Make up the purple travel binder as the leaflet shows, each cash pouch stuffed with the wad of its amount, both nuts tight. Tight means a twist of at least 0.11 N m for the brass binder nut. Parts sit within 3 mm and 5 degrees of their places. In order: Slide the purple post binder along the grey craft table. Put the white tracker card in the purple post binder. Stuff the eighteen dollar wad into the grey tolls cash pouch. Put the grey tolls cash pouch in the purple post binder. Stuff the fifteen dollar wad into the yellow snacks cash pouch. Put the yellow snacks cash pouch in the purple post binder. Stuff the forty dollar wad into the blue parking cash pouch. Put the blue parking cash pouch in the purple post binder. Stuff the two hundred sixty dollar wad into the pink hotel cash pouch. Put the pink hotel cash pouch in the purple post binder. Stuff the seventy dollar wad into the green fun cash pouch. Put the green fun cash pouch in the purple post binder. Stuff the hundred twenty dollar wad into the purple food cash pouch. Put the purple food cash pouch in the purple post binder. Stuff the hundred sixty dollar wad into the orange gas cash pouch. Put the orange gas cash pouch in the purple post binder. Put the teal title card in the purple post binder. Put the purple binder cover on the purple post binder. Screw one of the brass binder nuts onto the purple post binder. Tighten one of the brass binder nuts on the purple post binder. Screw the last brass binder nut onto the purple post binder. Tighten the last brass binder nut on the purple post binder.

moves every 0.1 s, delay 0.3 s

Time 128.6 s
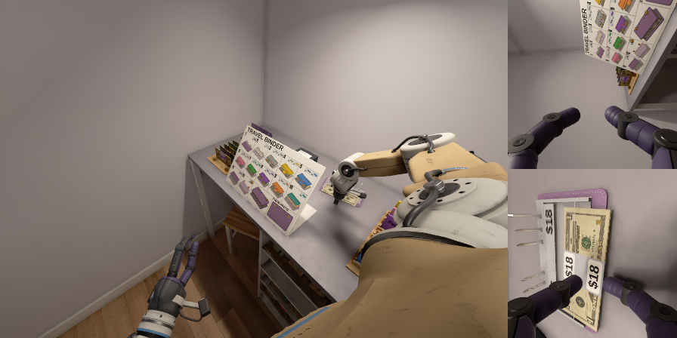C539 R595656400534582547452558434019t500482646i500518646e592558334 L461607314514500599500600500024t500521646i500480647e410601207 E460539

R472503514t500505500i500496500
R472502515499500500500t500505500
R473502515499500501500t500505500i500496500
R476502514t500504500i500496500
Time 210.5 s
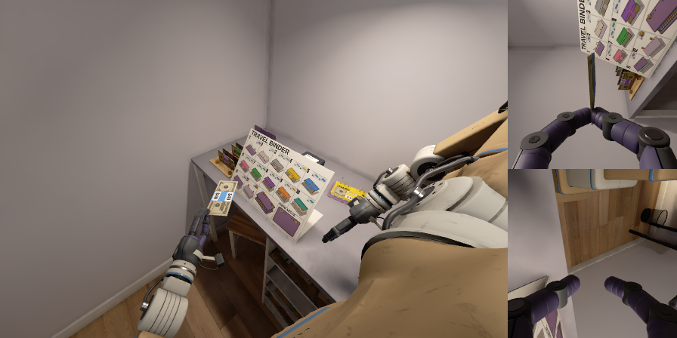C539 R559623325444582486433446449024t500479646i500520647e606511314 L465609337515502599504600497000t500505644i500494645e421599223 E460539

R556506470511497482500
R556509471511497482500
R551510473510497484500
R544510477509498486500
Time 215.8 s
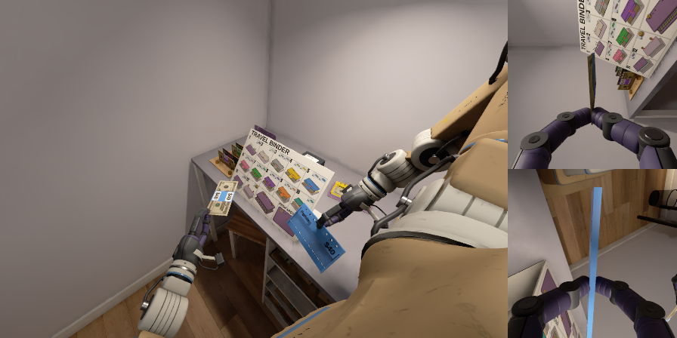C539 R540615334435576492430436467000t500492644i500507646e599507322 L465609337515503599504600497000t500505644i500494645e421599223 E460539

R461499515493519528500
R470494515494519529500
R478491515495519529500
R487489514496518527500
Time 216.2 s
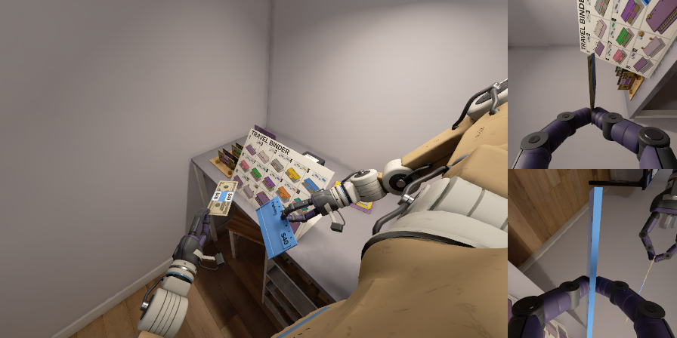C539 R518615341411546502454412491000t500492644i500507646e604532326 L465609337515503599504600497000t500505644i500494645e421599223 E460539

R493488512496516524500
R497490508497512518500
R500493504499508511500
R500496501500505505500
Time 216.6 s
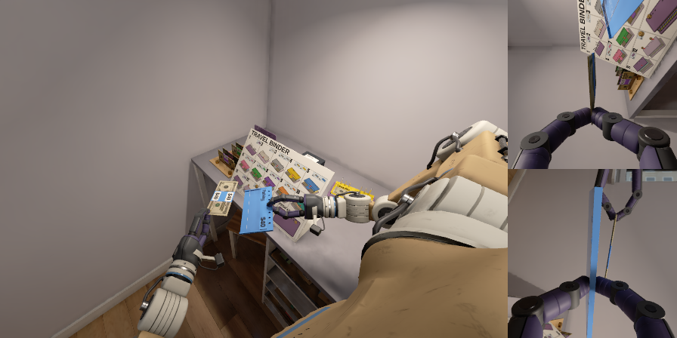C539 R511610348403511523490401505000t500492644i500507646e604552325 L465609337515503599504600497000t500505644i500494645e421599223 E460539

hold
hold
hold
hold
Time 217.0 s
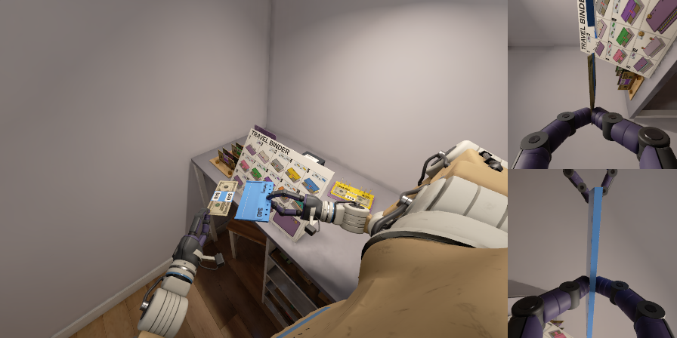C539 R511608350405502530500400507000t500492644i500507646e603558324 L465609337515502599504600497000t500505644i500494645e421599223 E460539

hold
hold
R500498497
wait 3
R495499500500499502500
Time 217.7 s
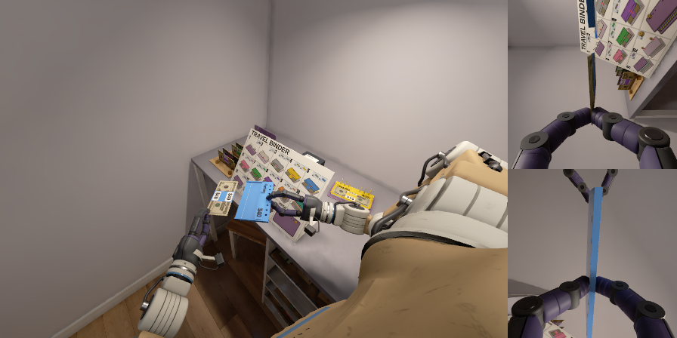C539 R511608350405502530500400507000t500492644i500507646e603558324 L465609337515502599504600497000t500505644i500494645e421599223 E460539

R490500501500498503500
R486500501500498502500
R484499501500498501500
R486497501
R490495500
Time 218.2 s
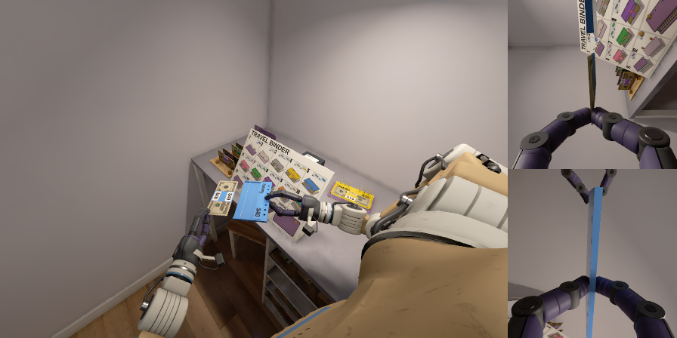C539 R508609351404499528503400507000t500492644i500507646e602561324 L465609337515503599504600497000t500505644i500494645e421599223 E460539

R492495499
R492495499
R490496500
R488498500
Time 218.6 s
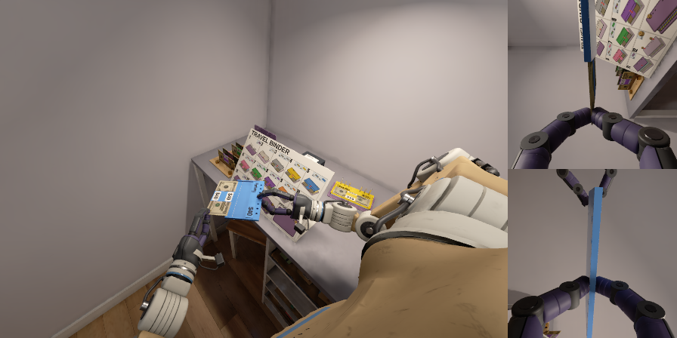C539 R503608351404499527503400507000t500492644i500507646e601562325 L465609337515502599504600497000t500505644i500494645e422599223 E460539

R487500500
R485500500
R485500500
R487499500
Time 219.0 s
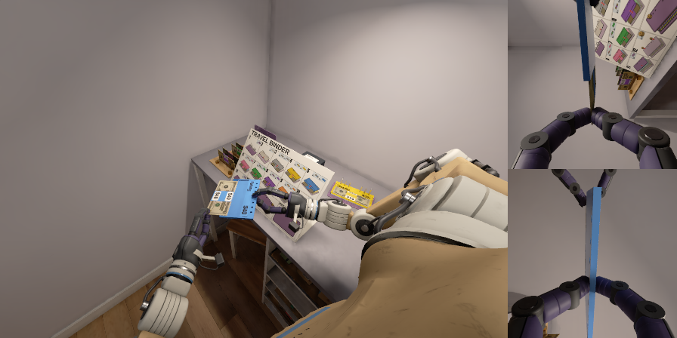C539 R499607352404499527503400507000t500492644i500507646e599564326 L465609337515502599504600497000t500505644i500494645e421599223 E460539

R493499499 Lt500473482i500541467
hold
hold
Lt500479487i500533477
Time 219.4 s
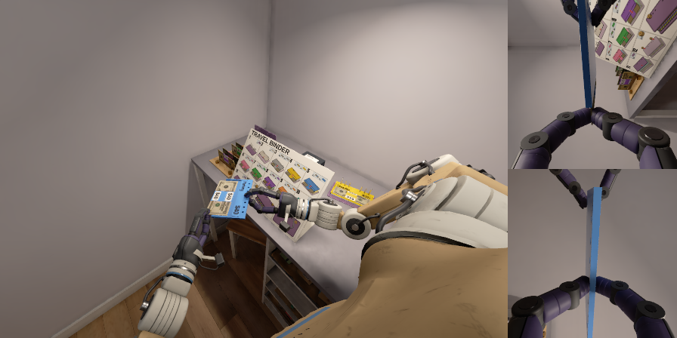C539 R493608353404499527503400507000t500492644i500507646e597567326 L465609337515502599504600497000t500505644i500494645e422599223 E460539

Lt500493496i500513494
Lt500501500i500499500
Lt500503500i500497500
Ri500458466 Lt500504500i500495500
Lt500507500i500493500
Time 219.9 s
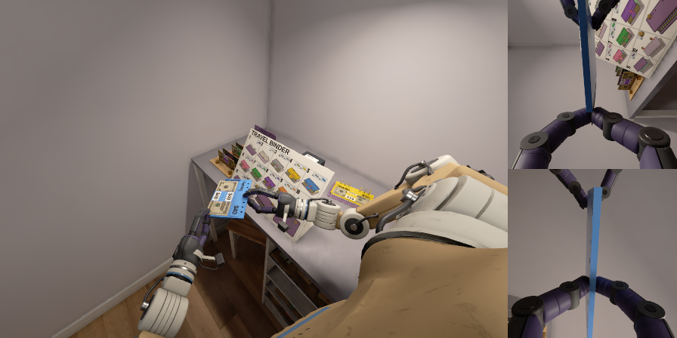C539 R493608353404499527503400507000t500492644i500507646e597567326 L465609337515502599504600497000t500507644i500494646e422599223 E460539

Lt500506501
Li500496501
L501498498
L505498496499500499500
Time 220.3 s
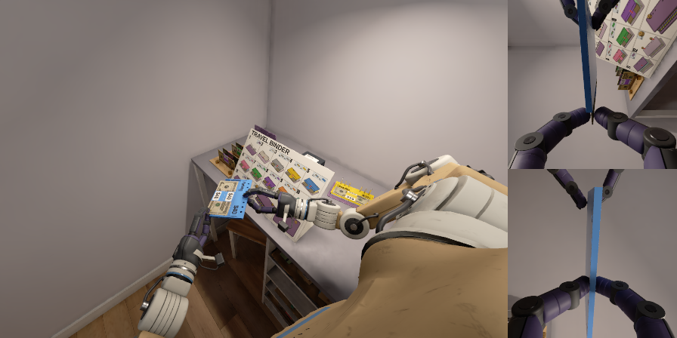C539 R493608353404499527503400507000t500492644i500507646e597567326 L465609337515502599504600497008t500513645i500488646e422599223 E460539

L509498495497499499500e503500503
L511497494497498499500e505500504
L511497495497498499500e507501503
L507498496
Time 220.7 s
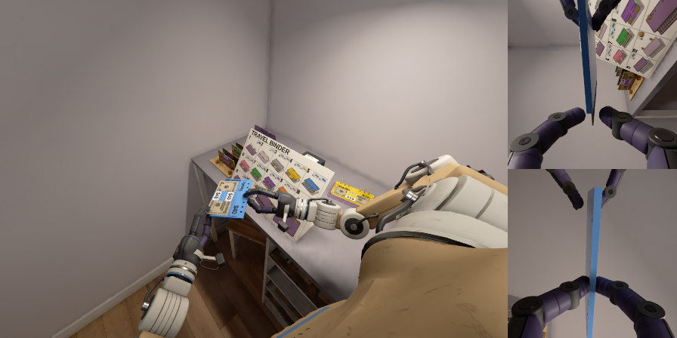C539 R493608353404499527503400507000t500492644i500507646e597567326 L466609336514504599505600496013t500515645i500485647e422599223 E460539

L503498497499500500500
hold
hold
Lt500496501i500505500
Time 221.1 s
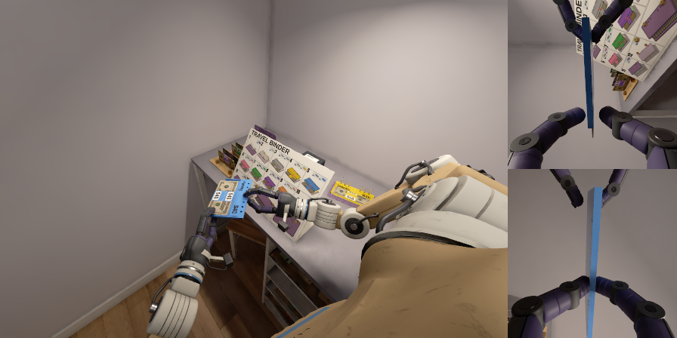C539 R493608353404499527503400507000t500492644i500507646e597567326 L470608335512507599506600492013t500515645i500485647e424599224 E460539

hold
Lt500496500i500505500
Lt500495500i500505500
Lt500495500i500505500
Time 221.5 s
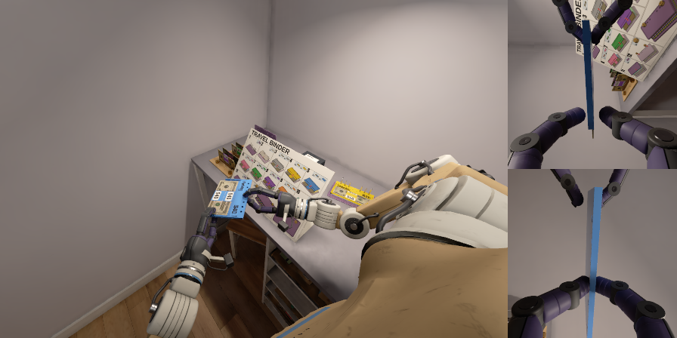C539 R493608353404499527503400507000t500492644i500507646e597567326 L470608335513507599506599492009t500513646i500487647e424599224 E460539

Lt500495500i500505500
Lt500497498i500506497
Lt500485491i500523486
Lt500475483i500537472
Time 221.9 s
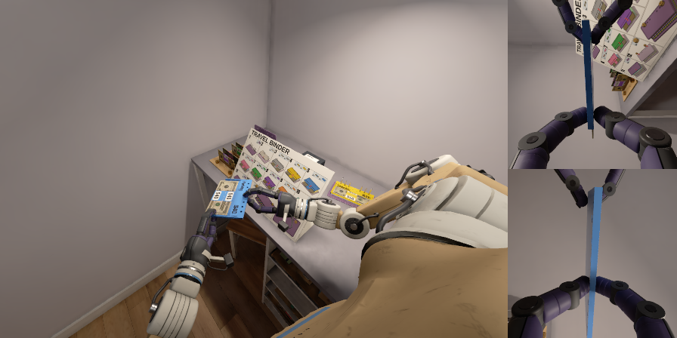C539 R493608353404499527503400507000t500492644i500507646e597567326 L470608335513507599506599492000t500508647i500492647e424599224 E460539

Lt500470479i500541466
Lt500471480i500541468
Rt500521488i500466476 Li500541468
Rt500508497i500487494
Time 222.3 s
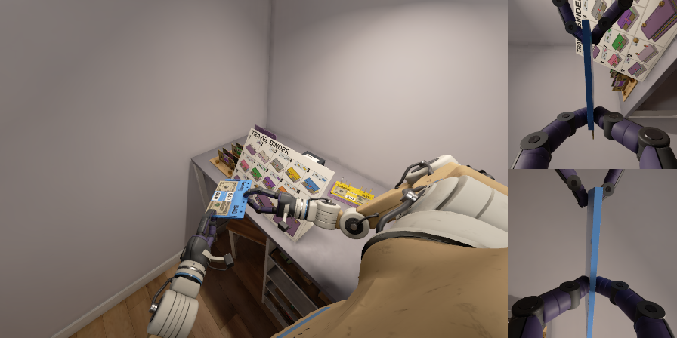C539 R493608353404499527503400507000t500492644i500507646e597567326 L470608335513507599506599492000t500506645i500494645e424599224 E460539

Rt500499500i500501500
Rt500497500i500503500
Rt500496500i500504500
Rt500489500i500512500
Rt500487500
